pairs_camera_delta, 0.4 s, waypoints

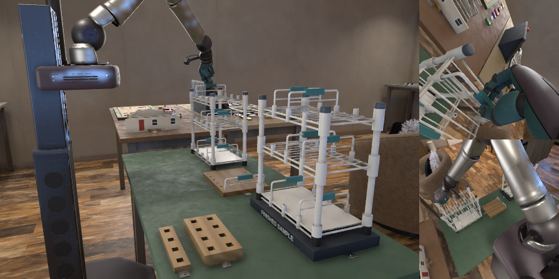R 3 -282 1639, 41 83 37, -37 -22 90, 13, tips 15 33 125, 24 61 125, 7 61 125, -10 40 66, -21 40 59. Base. Camera 481, -1 -97 -23

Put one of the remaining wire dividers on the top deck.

grip=-6 thumb thumb_x=+0 thumb_y=+3 thumb_z=-1 index index_x=-1 index_y=-3 index_z=-1 middle middle_x=+0 middle_y=-2 middle_z=-1 ring ring_x=+0 ring_y=+0 ring_z=+0 little little_x=+0 little_y=+0 little_z=+0 | base forward=+0 left=+0 turn_left=+0.0
